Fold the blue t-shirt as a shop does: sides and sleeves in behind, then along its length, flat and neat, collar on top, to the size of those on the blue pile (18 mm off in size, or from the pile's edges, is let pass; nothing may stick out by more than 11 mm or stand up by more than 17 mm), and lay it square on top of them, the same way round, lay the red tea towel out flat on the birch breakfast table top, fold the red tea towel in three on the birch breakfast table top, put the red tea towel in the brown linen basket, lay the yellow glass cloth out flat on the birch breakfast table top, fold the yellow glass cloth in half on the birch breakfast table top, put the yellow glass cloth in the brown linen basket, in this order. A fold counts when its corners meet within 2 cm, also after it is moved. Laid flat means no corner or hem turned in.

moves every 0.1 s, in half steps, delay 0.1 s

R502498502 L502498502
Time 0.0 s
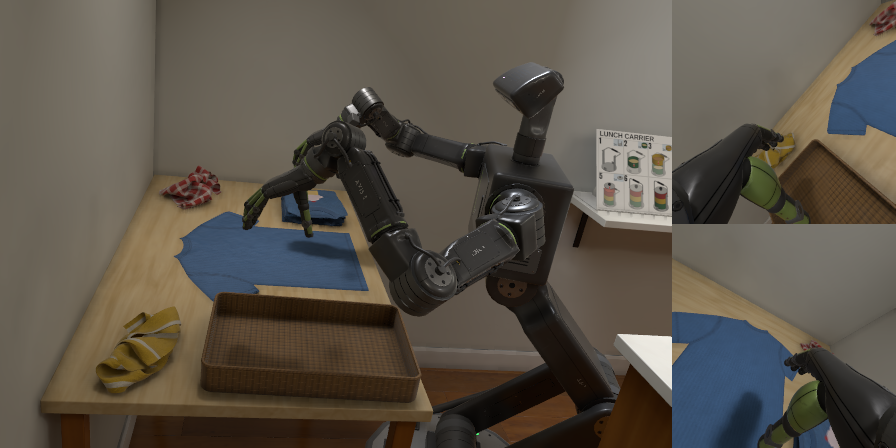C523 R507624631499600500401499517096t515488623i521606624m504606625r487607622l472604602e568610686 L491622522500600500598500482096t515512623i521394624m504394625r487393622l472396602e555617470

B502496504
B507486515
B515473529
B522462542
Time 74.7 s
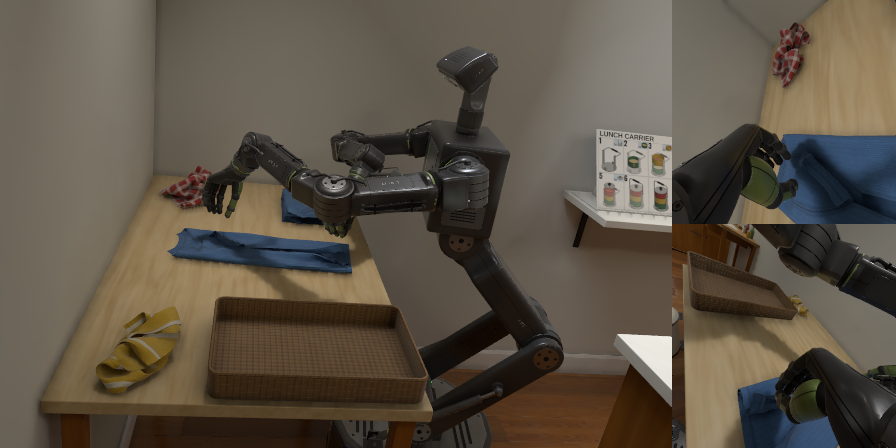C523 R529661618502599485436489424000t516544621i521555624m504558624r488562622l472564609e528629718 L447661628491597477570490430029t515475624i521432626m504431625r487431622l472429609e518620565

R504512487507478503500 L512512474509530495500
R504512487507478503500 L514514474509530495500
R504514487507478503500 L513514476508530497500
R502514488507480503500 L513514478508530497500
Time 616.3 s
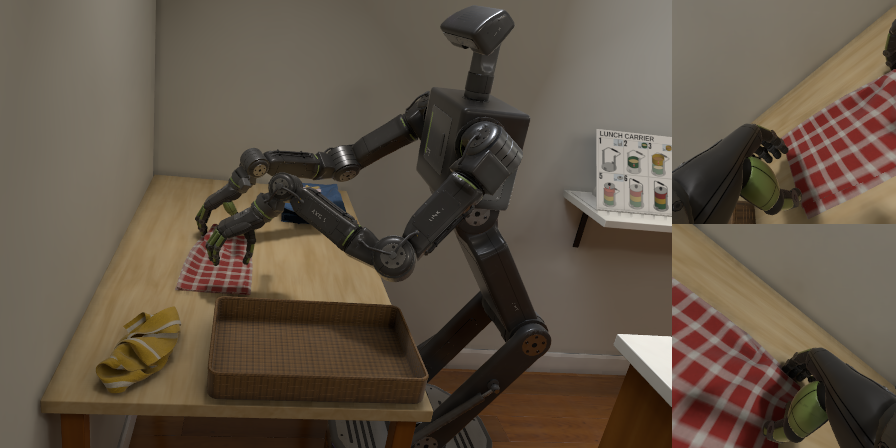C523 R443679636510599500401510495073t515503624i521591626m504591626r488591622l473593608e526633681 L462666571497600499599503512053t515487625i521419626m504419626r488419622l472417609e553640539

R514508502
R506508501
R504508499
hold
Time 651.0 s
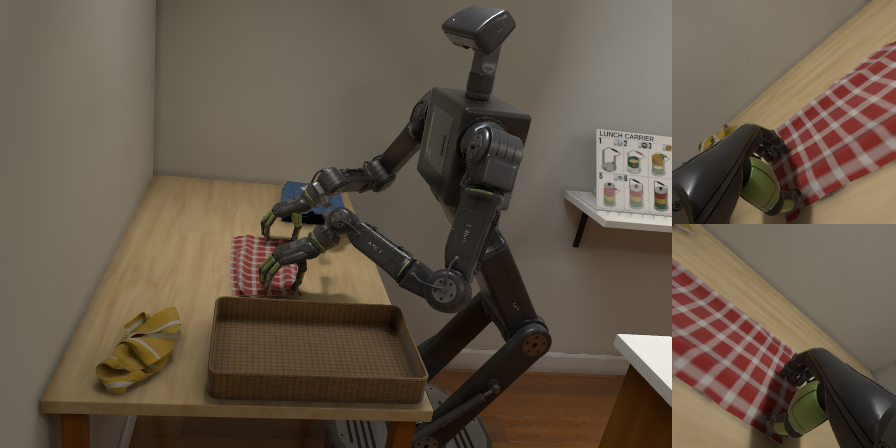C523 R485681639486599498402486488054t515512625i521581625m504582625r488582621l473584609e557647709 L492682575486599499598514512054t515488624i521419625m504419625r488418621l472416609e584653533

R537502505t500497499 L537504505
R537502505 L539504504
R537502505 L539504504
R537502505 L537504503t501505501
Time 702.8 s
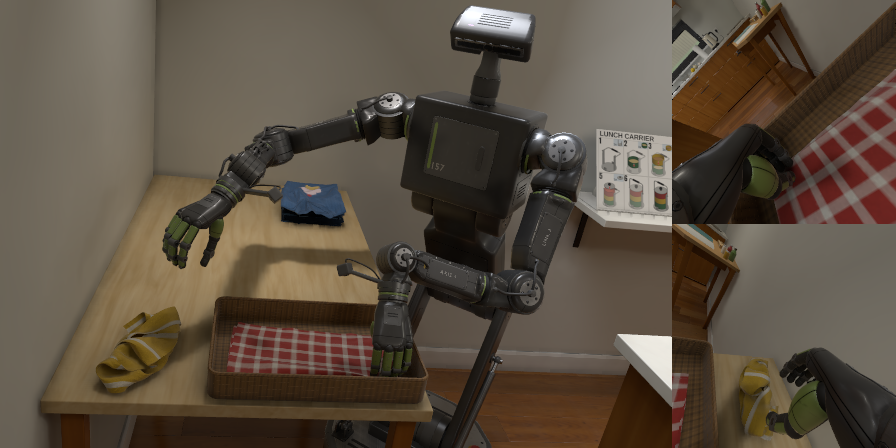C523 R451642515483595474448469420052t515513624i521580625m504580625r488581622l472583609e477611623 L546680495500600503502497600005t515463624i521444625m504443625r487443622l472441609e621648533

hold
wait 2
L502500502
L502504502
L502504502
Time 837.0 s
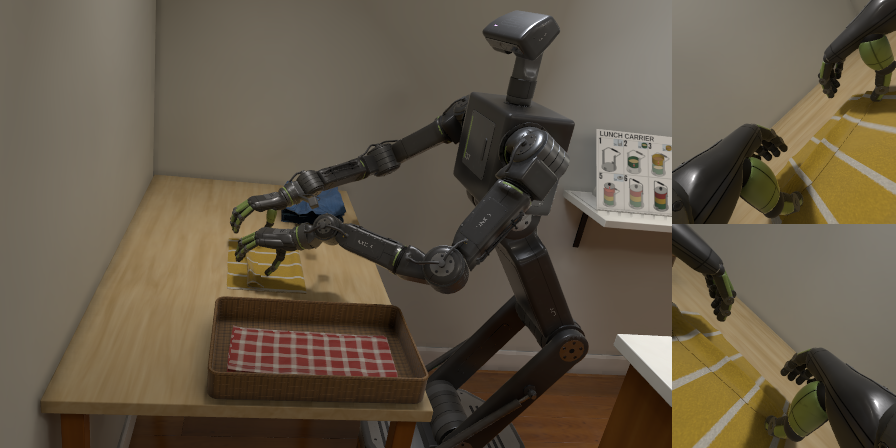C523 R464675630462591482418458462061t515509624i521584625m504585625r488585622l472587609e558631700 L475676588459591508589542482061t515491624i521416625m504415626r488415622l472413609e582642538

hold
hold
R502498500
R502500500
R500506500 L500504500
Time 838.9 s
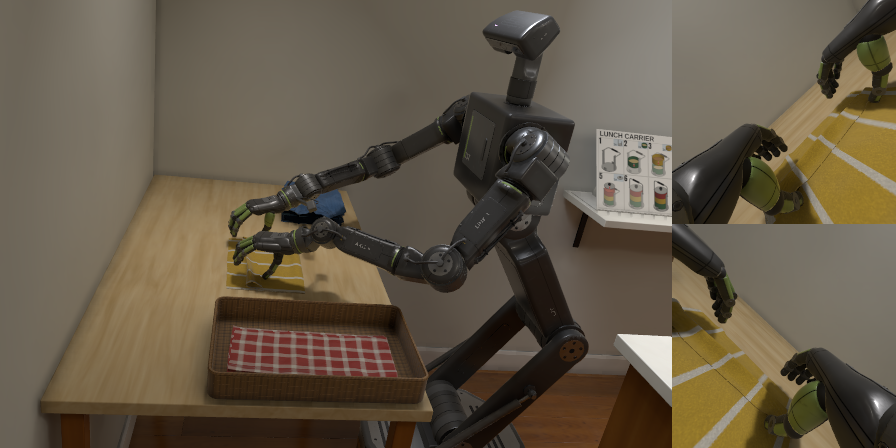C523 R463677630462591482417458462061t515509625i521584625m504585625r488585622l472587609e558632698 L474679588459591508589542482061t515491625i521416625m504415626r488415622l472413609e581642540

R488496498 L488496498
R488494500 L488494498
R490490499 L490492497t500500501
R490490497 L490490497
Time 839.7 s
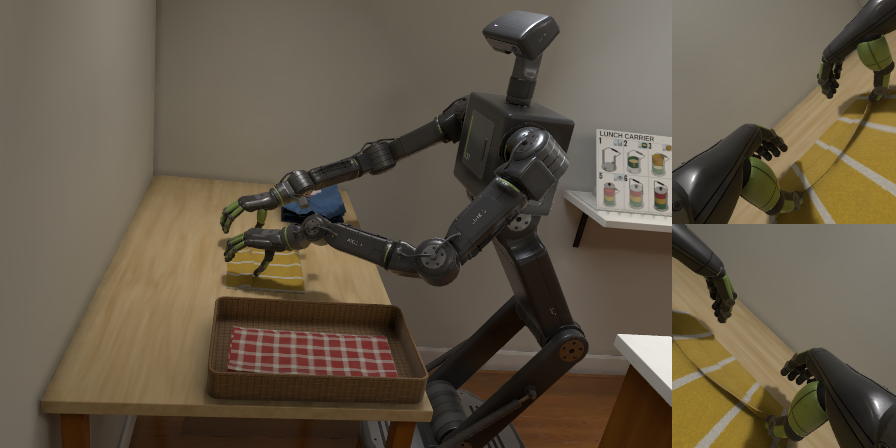C523 R457675629462591482417458462061t516509624i521584625m504585625r488585622l472587609e554629695 L468677587458591509589542482061t515491625i521416625m504415626r488415622l472413609e577640541

R498492500 L498492498
hold
hold
hold
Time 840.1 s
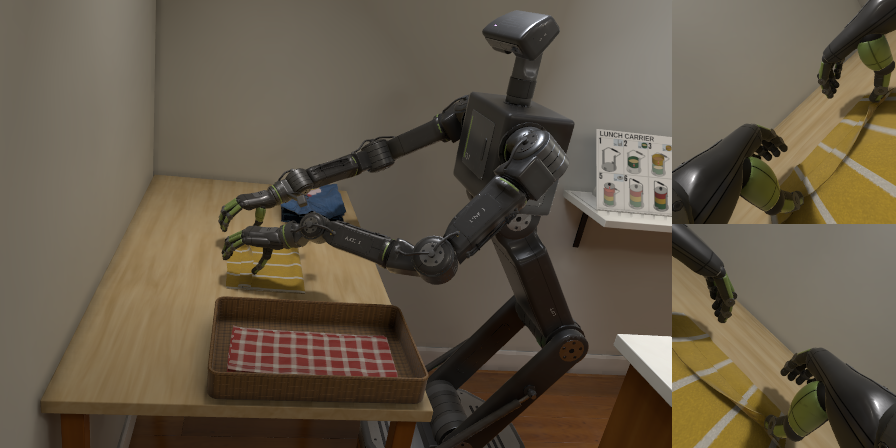C523 R456674629462591482417458462061t516509624i521584625m504585625r488585622l472587609e553627695 L467676587458591508589542482061t515491625i521416625m504415626r488415622l472413609e576639541

hold
R467506497 L523500503
R438510493 L539504504
R451502495 L529504502
hold
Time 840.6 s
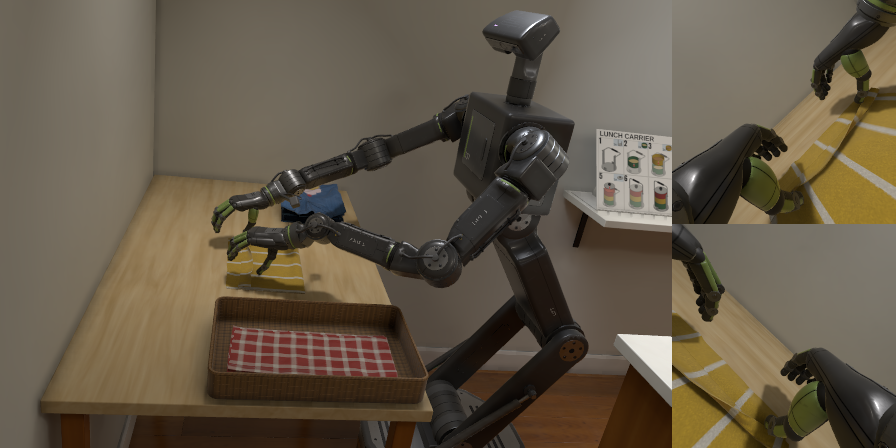C523 R449676628462591482417458462061t516509624i521584625m504585625r488585622l472587609e548624689 L471676588458591508589542482060t515491625i521416625m504415626r488415622l472413609e579641540

hold
hold
hold
R502498500
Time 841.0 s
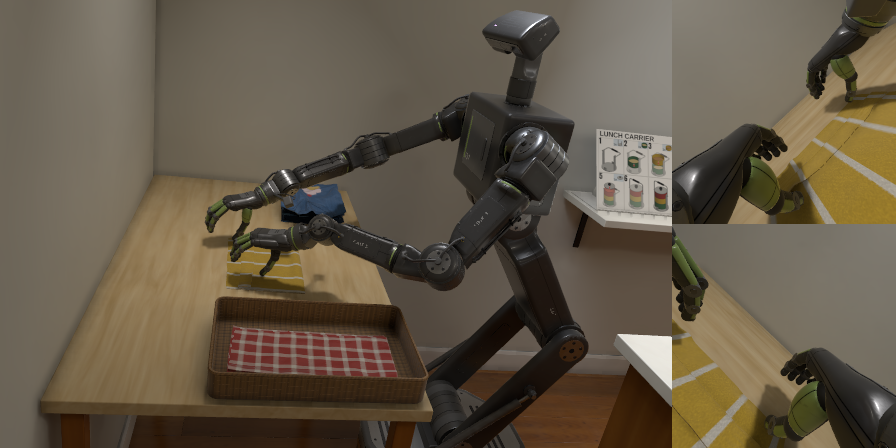C523 R447675628462591482418458462061t516509624i521584625m504585625r488585622l472587609e547622687 L472676588458591509589542482060t515491625i521416625m504415626r488415622l472413609e580642540

R504496499
R510492499
R518488497 L502498500
R524486497
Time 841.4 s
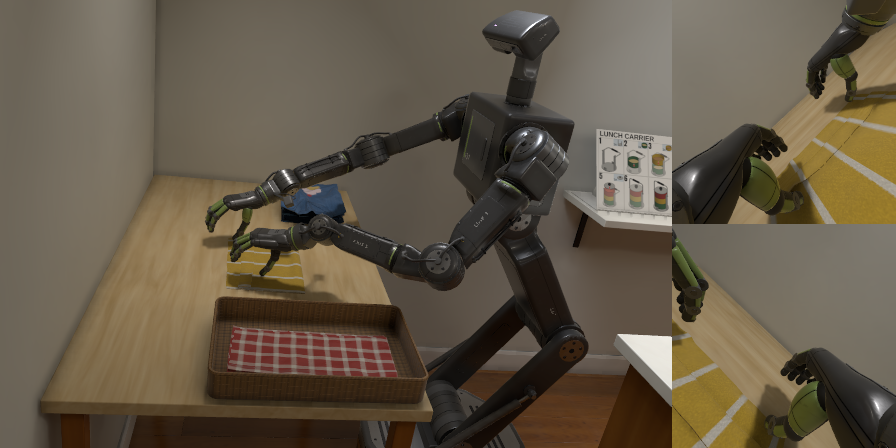C523 R447675628462591482418458462061t516509624i521584625m504585625r488585622l472587609e547622688 L472677588459591509589542482060t515491625i521416625m504415626r488415622l472413609e580642540

R530486498 L502498498
R538492496 L502500498
R544498494
R546500493 L502500500
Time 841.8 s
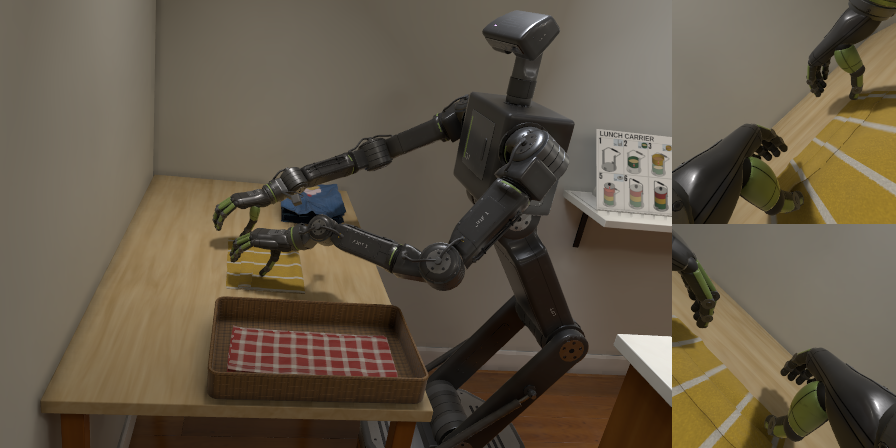C523 R453673627462591482417458462061t516509624i521584625m504585625r488585622l472587609e551626692 L472677587458591508589542482060t515491625i521416625m504415626r488415622l472413609e580641540

R544500494 L500500498
R540500496 L500500498
R534506495 L500500498
R526510496 L500502498
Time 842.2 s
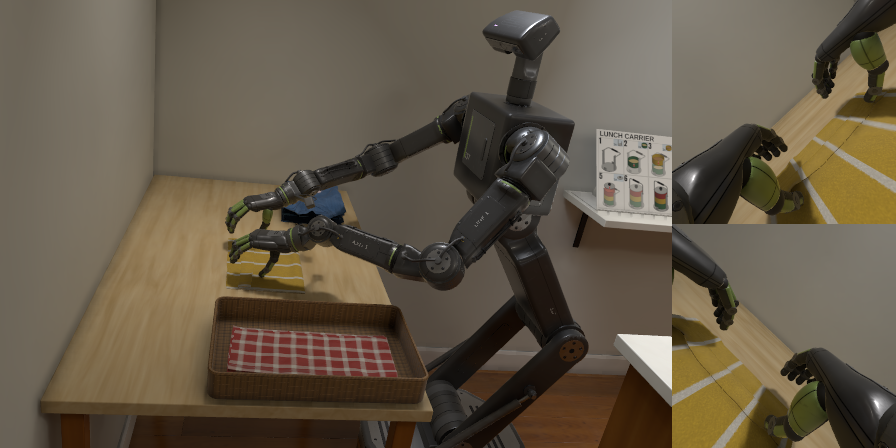C523 R462673626462591482418458462061t516509624i521584625m504585625r488585622l472587609e556631697 L472677587458591508589542482060t515491625i521416625m504415626r488415622l472413609e580641540

R516514498 L500504498
R504510499 L498504498
R500508500 L497502496
R498502498 L498498498
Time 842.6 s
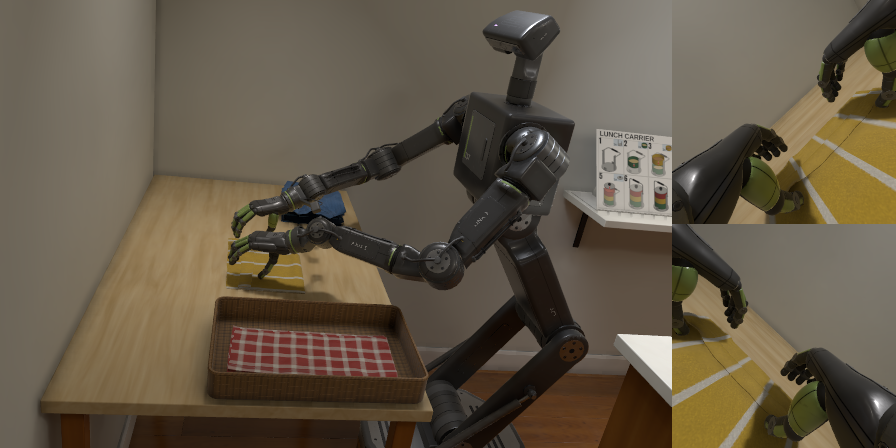C523 R465676626462591482417458462061t516509624i521584625m504585625r488585622l472587609e558633697 L471678587458591509589542482060t515491625i521416625m504415626r488415622l472413609e579641540

R496498499 L496498499
R494496499 L494498499
R492498499 L492498497
R490498497 L490496499
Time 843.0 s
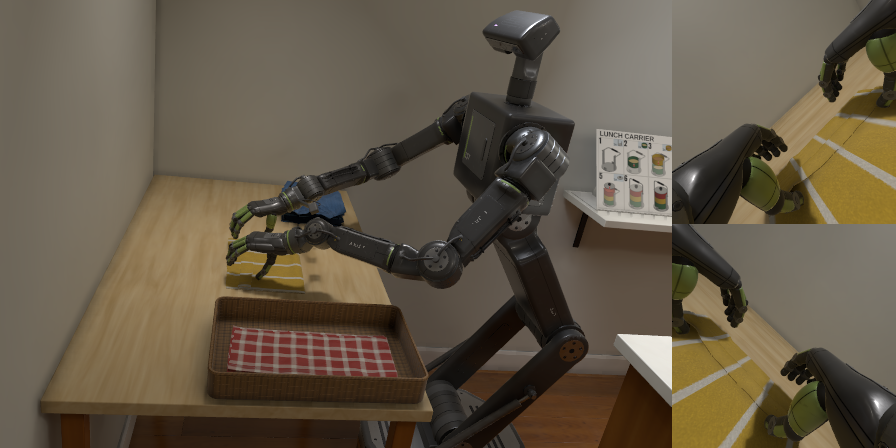C523 R464677626462591482417458462061t516509624i521584625m504585625r488585622l472587609e558633696 L470679586459591508589542483061t516491625i521416625m504415626r488415622l472413609e578641541

R487496496 L490498497t499500499
R488496498 L490498497
R490498499 L490496499
R492498499 L492496499
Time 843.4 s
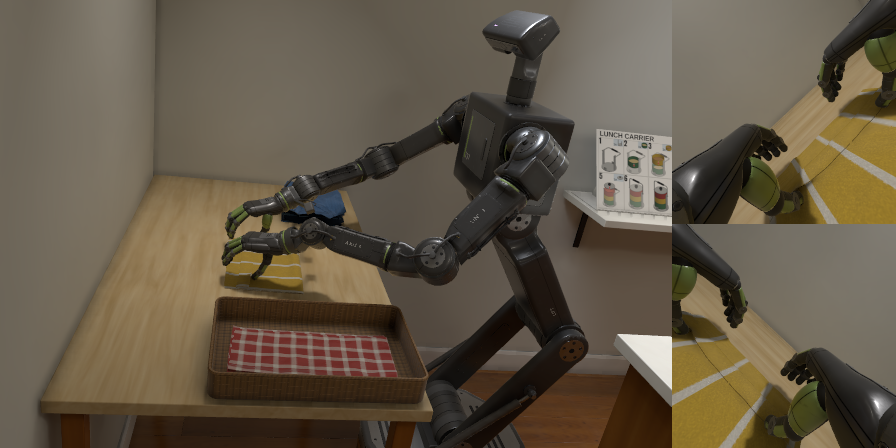C523 R461677625462591482417458462061t516509624i521584625m504585625r488585622l472587609e556632694 L467679586459591508589542482060t515491624i521416625m504415626r488415622l472413609e576639542

R494496499 L496498499
R496496499 L498498498
hold
hold
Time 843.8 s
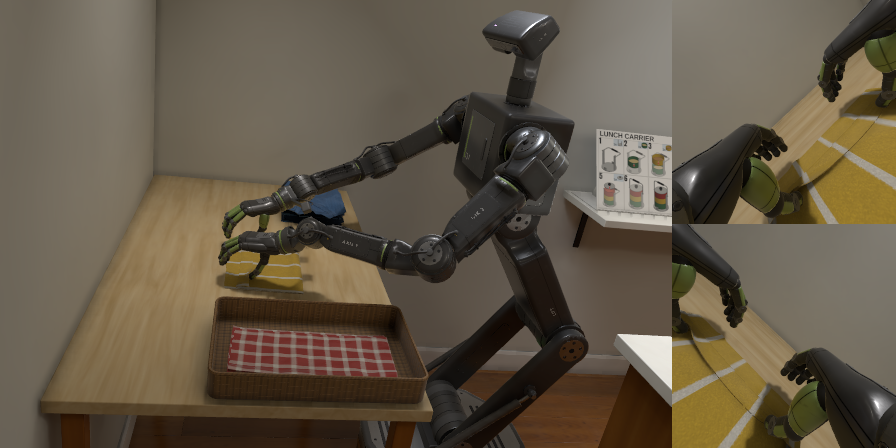C523 R459677625462591482418458462061t516509624i521584625m504585625r488585622l472587609e555631693 L465679586459591509589542482061t515491624i521416625m504415626r488415622l472413609e575639542

L502498500
hold
R502498500
L500496500
R500496500 L498496498
R500492500 L496494499
R500490500 L494494499
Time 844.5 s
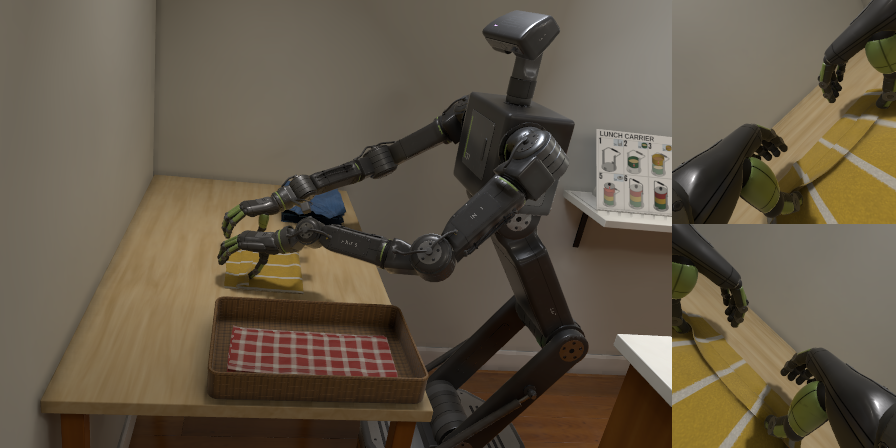C523 R459677625462591482417458462061t516509624i521584625m504585625r488585622l472587609e555631693 L465679586458591509589542482061t515491624i521416625m504415626r488415622l472413609e575638543

R502488500 L492492499
R504486501e493490507 L490492497
R508486501 L488492498e482484503
R512488502 L488494498e482482505
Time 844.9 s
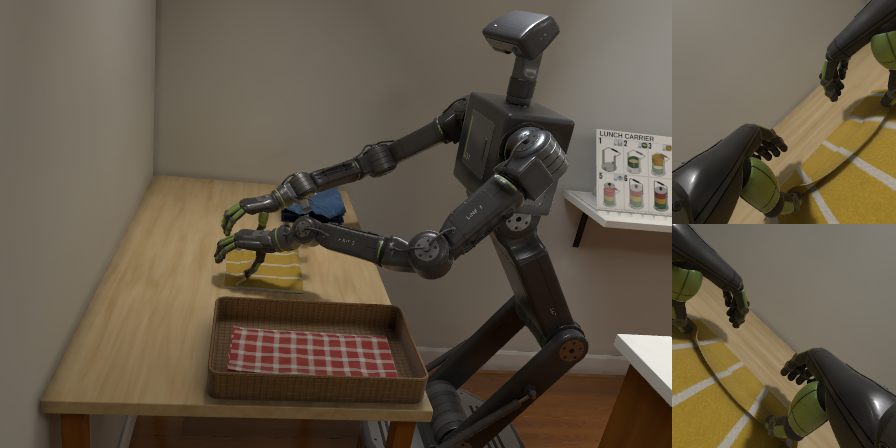C523 R459675625462591482417458462061t516509624i521584625m504585625r488585622l472587609e554630694 L462678585458591508589542482061t515491624i521416625m504415626r488415622l472413609e573637543

R515492504 L488494498
R515494504 L490498497
R514496502 L490498497
R512498502 L492500497
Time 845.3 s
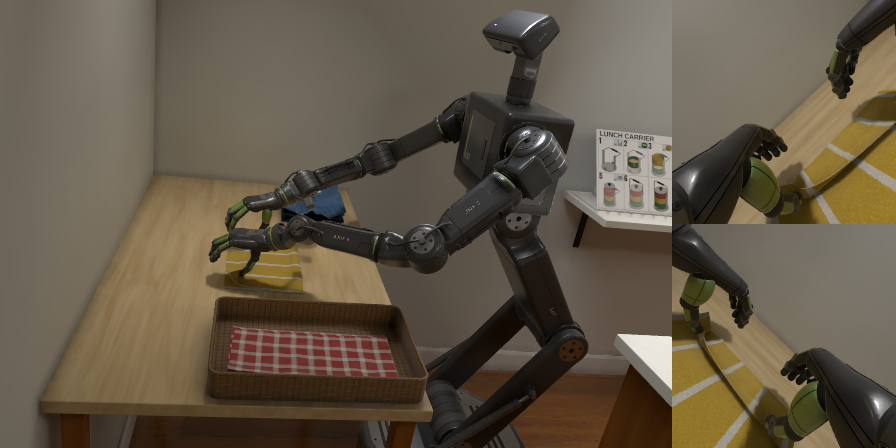C523 R461673626462591482417458462061t516509624i521584625m504585625r488585622l472587609e555629696 L459677585459591508589542482061t515491624i521416625m504415626r488415622l472413609e570634544

R510500503 L496500499t500500501
R508498501 L498498498
hold
L500498500t501500500
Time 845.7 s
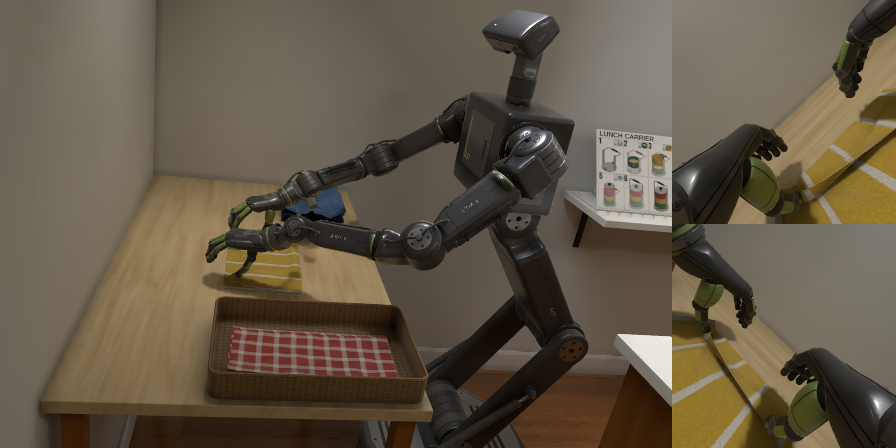C523 R463673626462591482417458462061t516509624i521584625m504585625r488585622l472587609e556630698 L458678585459591508589542482061t515491625i521416625m504415626r488415622l472413609e568633545

hold
hold
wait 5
R500496498
R498494498
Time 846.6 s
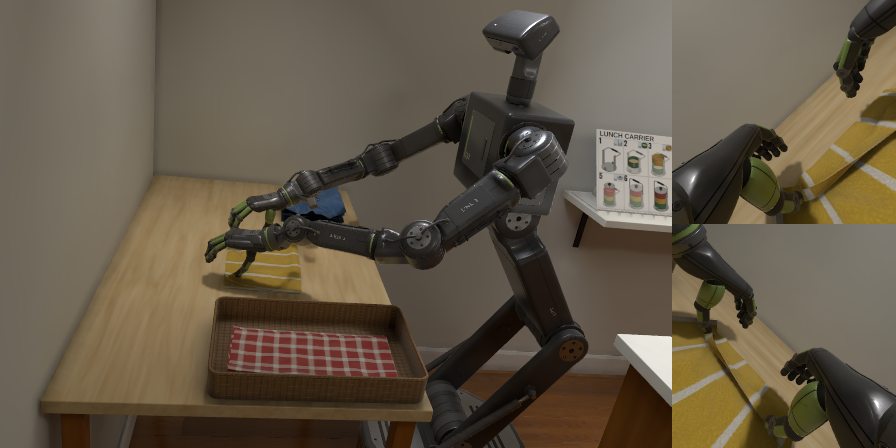C523 R463673626462591482417458462061t516509624i521584625m504585625r488585622l472587609e556630698 L457678585458591508589542482061t515491625i521416625m504415626r488415622l472413609e568633545

R496494499
R492492499
R490492499
R488490498 L500496500t500500499
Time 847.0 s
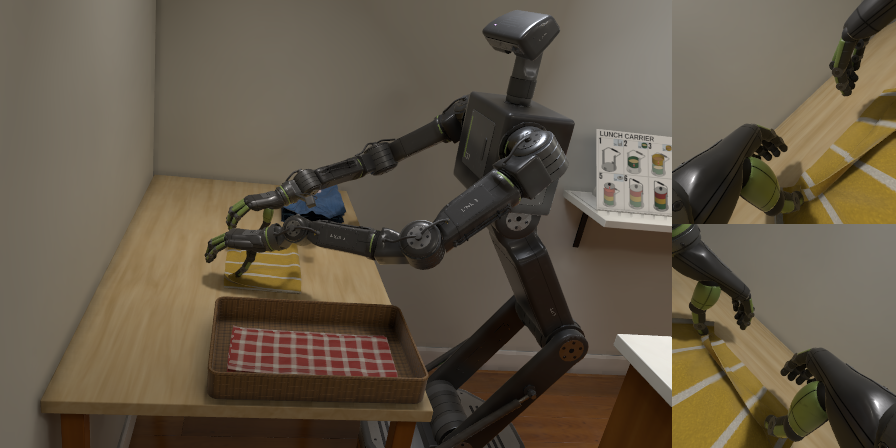C523 R462673626462591482418458462061t516509624i521584625m504585625r488585622l472587609e555629697 L457678585459591508589542482061t515491625i521416625m504415626r488415622l472413609e568633545

R488492498 L498496500
R486492498 L498498502
R488492498 L498498502
R486492498 L498496502t500500501
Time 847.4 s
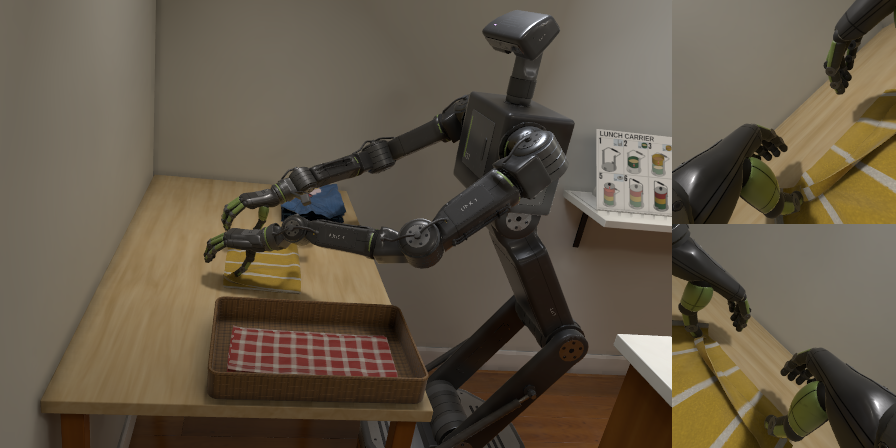C523 R458671626462591482417458462061t516509624i521584625m504585625r488585622l472587609e553628695 L457678585459591508589542482061t515491624i521416625m504415626r488415622l472413609e568632546

R486494498 L498496500
R486496498 L498498500
R488498498 L496498501
R487500496 L496498503
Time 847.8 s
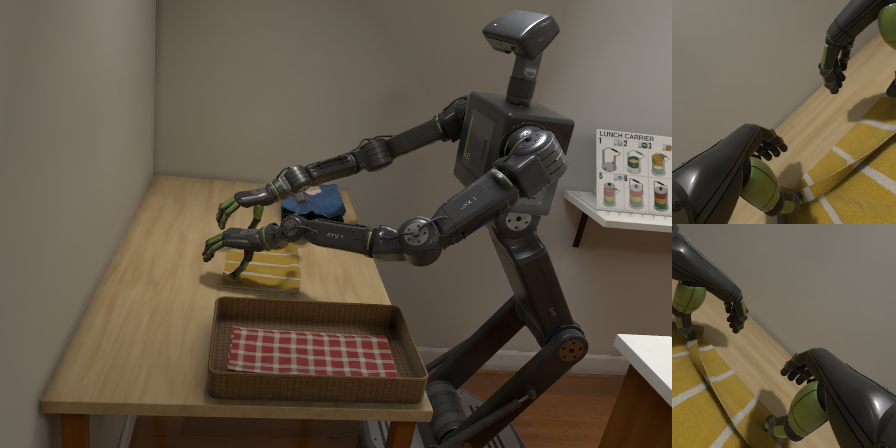C523 R454671625462591482418458462061t516509624i521584625m504585625r488585622l472587609e551626693 L456678585459591508589542482061t515491625i521416625m504415626r488415622l472413609e567631547

R490502497
R492500499 L500498502
R496498499
R498498498 L500496502
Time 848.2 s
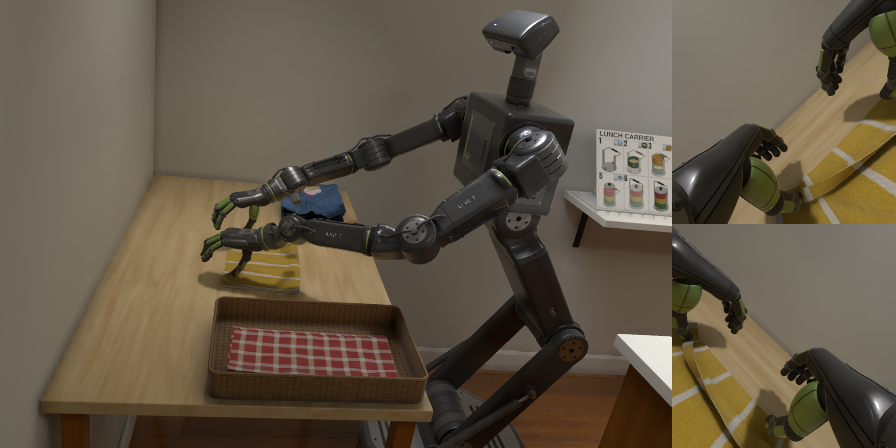C523 R452671625462591482417458462061t516509624i521584625m504585625r488585622l472587609e549625690 L455678586459591508589542482061t515491625i521416625m504415626r488415622l472413609e566631548

hold
hold
hold
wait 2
R512498498500498500500
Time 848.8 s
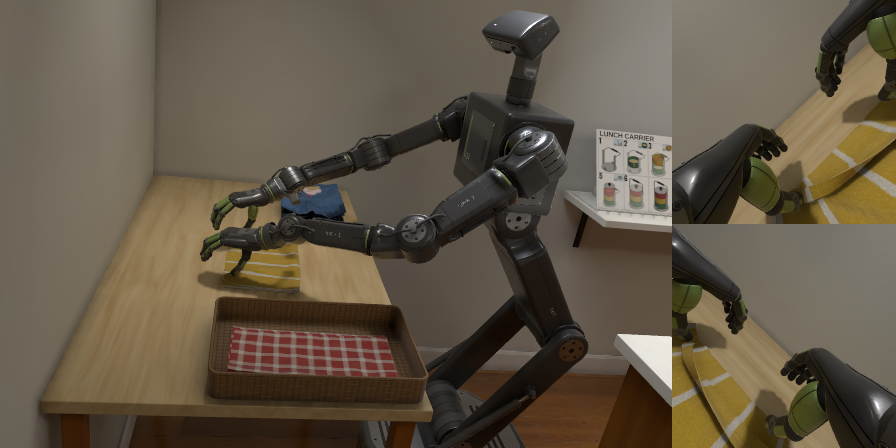C523 R451671625462591482418458462061t516509624i521584625m504585625r488585622l472587609e549624689 L454678586458591508589542482061t515491625i521416625m504415626r488415622l472413609e566631548

R521496495500496500500
R529496490500494500500
R535496489500494500500
R539498488500494500500
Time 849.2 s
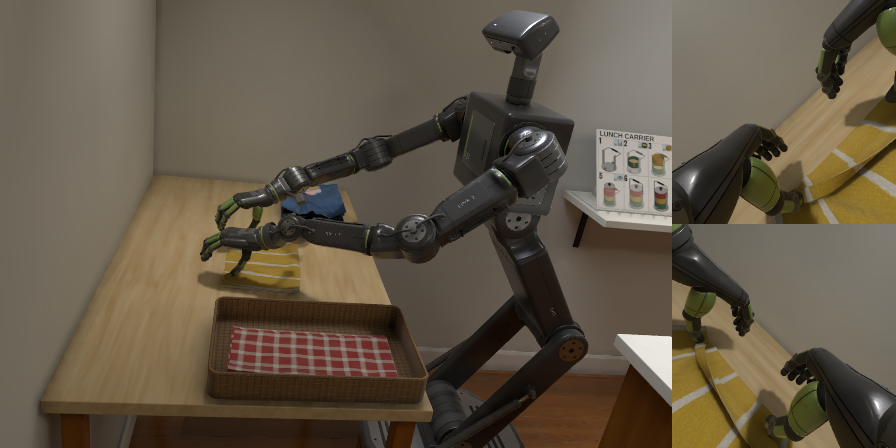C523 R455671623462591481419458460061t516509624i521584625m504585625r488585622l472587609e550625692 L454678586458591508589542482061t515491625i521416625m504415626r488415622l472413609e566631548

R539500488500492502500
R537506489500492500500
R533512489500492500500
R523518491500492500500
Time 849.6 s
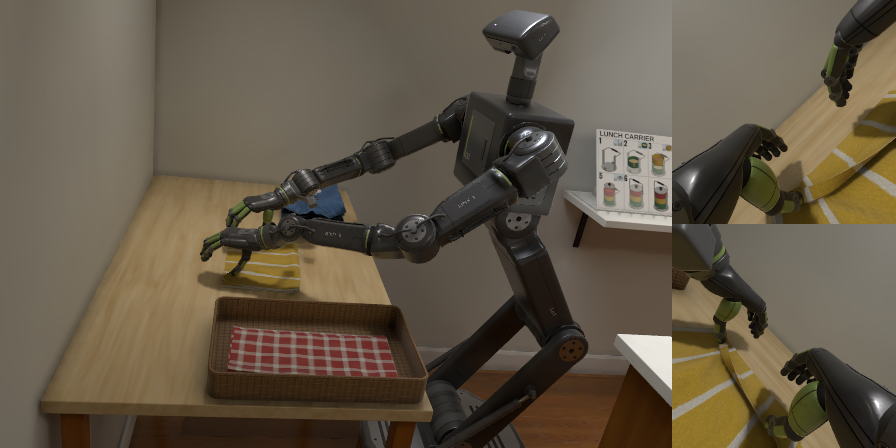C523 R462672621463591480421458456061t516509624i521584625m504585625r488585622l472587609e554628696 L454678586458591508589542482061t515491625i521416625m504415626r488415622l472413609e566631548

R511522494500492500500
R501516496
R495508497
R493500497
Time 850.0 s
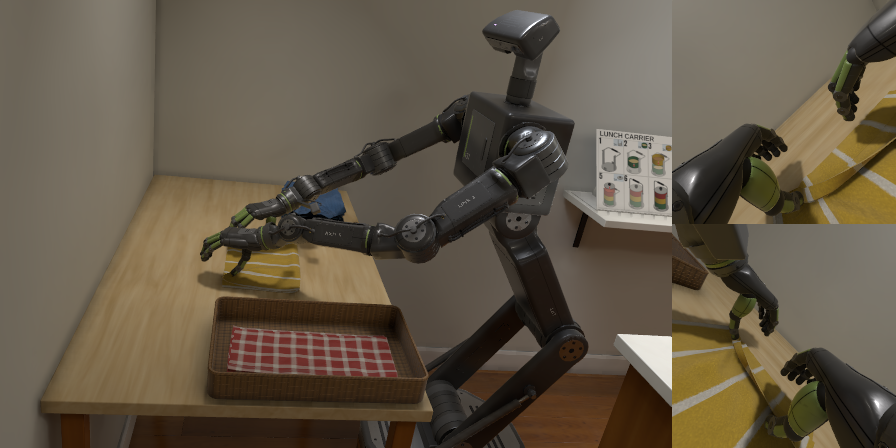C523 R465677620464591478423458452061t516509624i521584625m504585625r488585622l472587609e554629696 L454678586458591508589542482061t515491625i521416625m504415626r488415622l472413609e566630548

R494498499
R492496499
R490498499
R490498497
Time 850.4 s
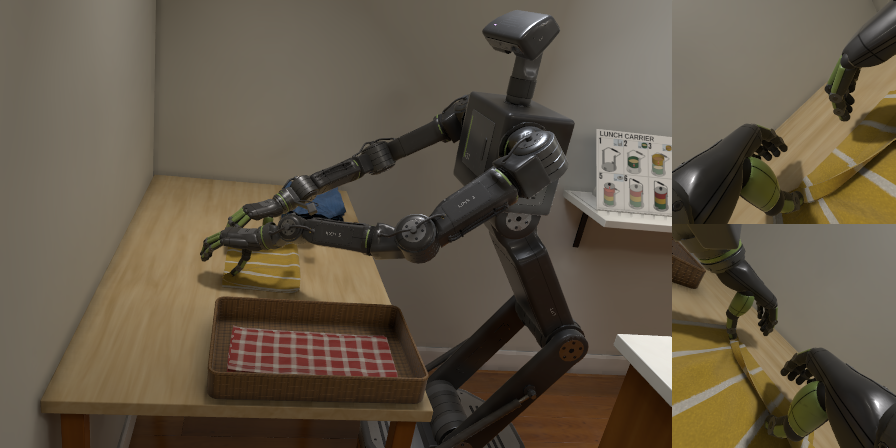C523 R463677619464591478423458452061t516509624i521584625m504585625r488585622l472587609e553628694 L454678586458591508589542482061t515491625i521416625m504415626r488415622l472413609e566630548

R490498497
R492496497
R492496499
hold
